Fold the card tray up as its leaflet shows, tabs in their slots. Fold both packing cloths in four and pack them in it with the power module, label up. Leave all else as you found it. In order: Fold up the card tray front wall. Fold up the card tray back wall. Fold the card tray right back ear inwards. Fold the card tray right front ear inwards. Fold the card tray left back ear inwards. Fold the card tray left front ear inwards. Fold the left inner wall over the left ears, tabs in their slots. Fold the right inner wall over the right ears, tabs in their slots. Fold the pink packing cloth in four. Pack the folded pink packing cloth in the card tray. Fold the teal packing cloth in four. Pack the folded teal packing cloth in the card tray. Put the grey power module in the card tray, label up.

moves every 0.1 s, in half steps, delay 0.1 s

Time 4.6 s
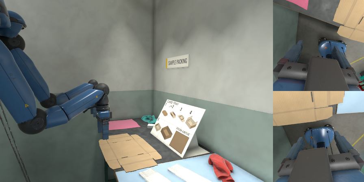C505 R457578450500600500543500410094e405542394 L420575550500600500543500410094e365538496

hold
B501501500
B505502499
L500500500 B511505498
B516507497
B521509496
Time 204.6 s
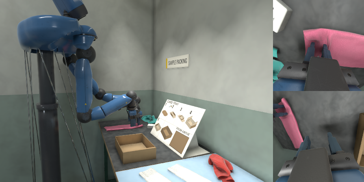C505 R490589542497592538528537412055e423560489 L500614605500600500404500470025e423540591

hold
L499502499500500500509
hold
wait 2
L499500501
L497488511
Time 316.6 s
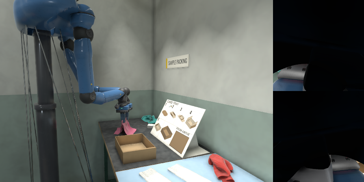C505 R474589559504600499597496478004e426531494 L480589581504600499403504522004e398524581

R501446501500498497500 L497446503500498497500
R507454513500486494500 L496454513499486496500
R514464523499474493500 L494464523499474493500
R517468528500470492500 L491468528500470492500
R515466530500470492500 L490468530501468493500
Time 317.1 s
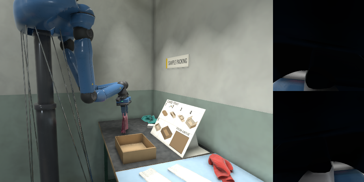C505 R476578562508600500599492491004e427531496 L479578585509600499401509509004e395526581

R515466527500468492500 L491466528501468493500
R517466528500468492500 L490466527500468492500
R517466528500468492500 L490466527500470492500
R517466528500468492500 L491468528501470493500
R517474528501468493500 L494476523503468494500
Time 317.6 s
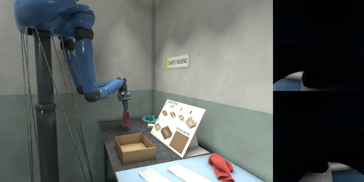C505 R481569570516599504596484521004e430530501 L476569593516599503404516479004e389527583

R520480528503468494500 L496480518501466496500
R520482528503468494500 L497482517501468496500
R521482530503468494500 L497484517503468494500
R521482530503468494500 L498484516504466496500
R518484530503468494500 L496484516504466496500
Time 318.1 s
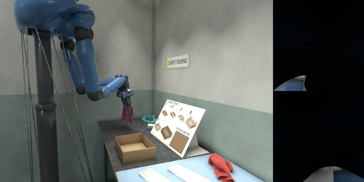C505 R487563579519597512583477552004e435529507 L475563598518598512418522448004e388528583

R518484530503468494500 L496482516503468494500
R517484526501470496500 L496484516504470496500
R510488516503482497500 L499490510503482497500
hold
hold
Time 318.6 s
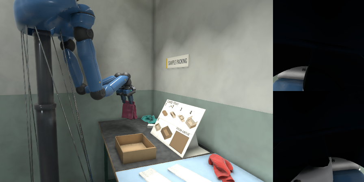C505 R490560585519596519569474567004e437528510 L474560601519597518431526433004e388528583

hold
hold
R500500500
hold
hold
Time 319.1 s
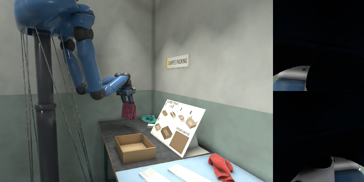C505 R490560584519596519570474567004e437528510 L474560601519597518431526433004e388528583

hold
hold
hold
hold
hold
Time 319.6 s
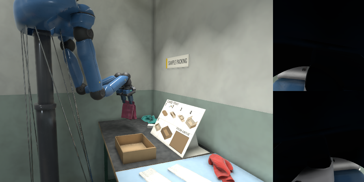C505 R490560584519596519570474567004e437528510 L474560601519597518431526433004e388528583

hold
hold
hold
hold
hold
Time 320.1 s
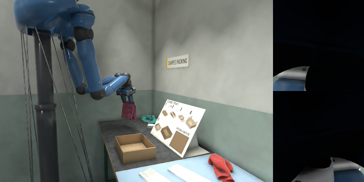C505 R490560584519596519570474567004e437528510 L474560601519597518431526433004e388528583

hold
B500499498
B498494491
B496484478
B493475465
B490467454
B488461446
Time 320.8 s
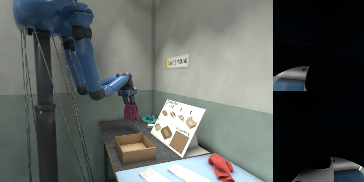C505 R497560569520597516575474561004e438528495 L482560587520597516425526439004e396528571

B487456440
B486454436
B486455435
B486457438
B487460443
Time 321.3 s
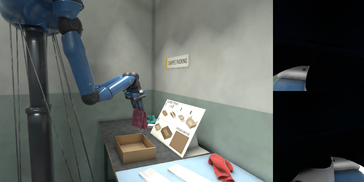C505 R510560518523596513586474544004e437528463 L500560538523597512414526456004e411528546

L496498503 B489465450
B492471459
B494479470
B497488483
R501500509497500501500
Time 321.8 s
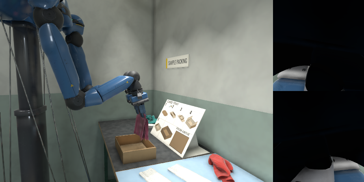C505 R511560474525596509593473527004e429528433 L504560496525597508407526473004e419528520

hold
hold
hold
hold
hold
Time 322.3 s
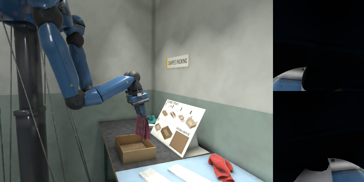C505 R511560476525597507593474527004e430528434 L505560498525597507407526473004e419528521

B500500500
hold
hold
hold
hold
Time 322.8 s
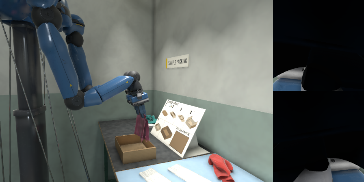C505 R511560475525597508593474527004e430528434 L505560497525597507407526473004e419528521

hold
hold
hold
hold
hold
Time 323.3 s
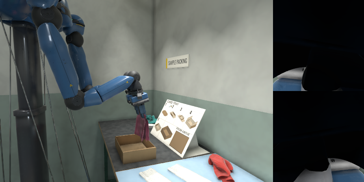C505 R511560475525597508593474527004e430528434 L505560497525597507407526473004e419528521

R520500511 L520500511
R539500517 L539500517
R549500518 L546500519
R551502518501498498500 L546502519500498500500
R548502520 L546502521
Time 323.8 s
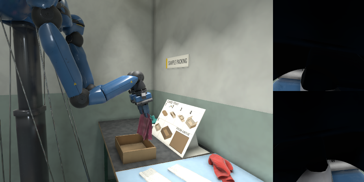C505 R519560478525597508593474527004e438525438 L513560501525597507407526472004e426526520

R543504518500500500500 L542502520
R532514512499500502500 L533514515501500503500
R523528507499500504500 L522528509501500504500
R520536504498500506500 L519534506498500506500
R516536503498500506500 L513536504498500506500
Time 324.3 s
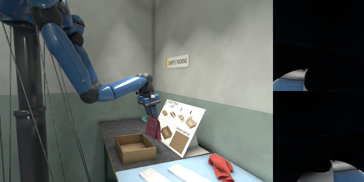C505 R529565482522597507593477528004e447520442 L522565504522597507407523472004e434522520

R494534498 L494534498
R471528491 L471530493
R456520486 L456520488
R452512485 L452512487
R454512485 L454512487
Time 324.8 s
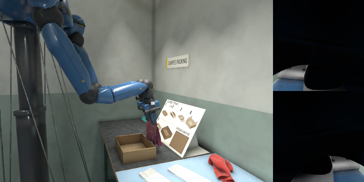C505 R525573481520598507593479529004e443523440 L519572503520598507407521471004e430524521

R456514486 L456514486
R458520487 L458520487
R458526487 L457526489
R458528487 L456528488
R456530486 L456528488
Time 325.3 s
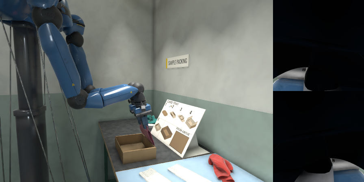C505 R512578477520598507593479529004e429528434 L505578499520598507407521471004e417528522

R456534486 L456534486
R456538486 L456540486
R458542487 L456542488
R458542487 L457542489
R462542488 L462542488
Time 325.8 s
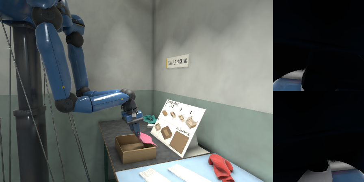C505 R501588473520598507593479529004e420530429 L494587496520598507407522471004e409530524

R464544488 L464542488
R466544489 L466544489
R468542490 L467542492
R471538491 L473538493
R479532493 L478532495
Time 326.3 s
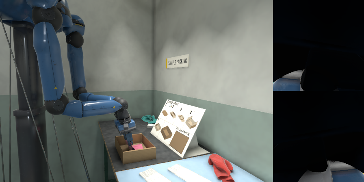C505 R490601470520598506593479529004e411531424 L483600493520598507407521471004e402531527

R483530495 L481530494
R485528495 L485528495
R490518497 L490518497
hold
hold
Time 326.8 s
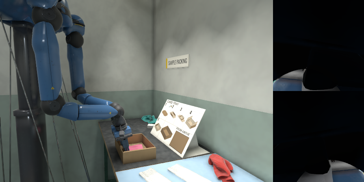C505 R486607469520598507593479529004e409531423 L480607491520598507407521471004e401531527

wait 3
R501500498
hold
hold
R499506497498500506500 L497506501498500506500
R497510497496500513500 L496512501496500511500
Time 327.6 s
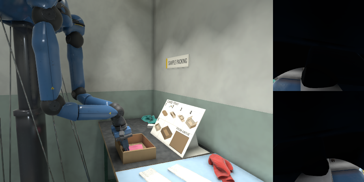C505 R486608469520598506593479529004e409531423 L479607491520598506406521471004e401531527

R496512499495502515500 L496512499495500515500
R496512499496502513500 L497512501494500513510
R496508499 L499508502498500508504
L503502503499500504509
L503498503500500500500
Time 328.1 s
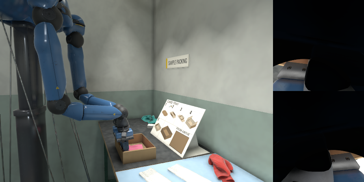C505 R486610469510599503595490529004e414531426 L479610491510600503405510471011e405530525

L504498501500500500509
L506500500
L508500502500500500516
L506500502
L506496502
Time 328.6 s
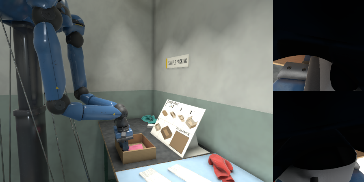C505 R485610469510599503595489529004e414531426 L481610492510600503405510471026e406530525

L507478504
L506460506
L506454506
L510456507500498500504
L522470511499486502500
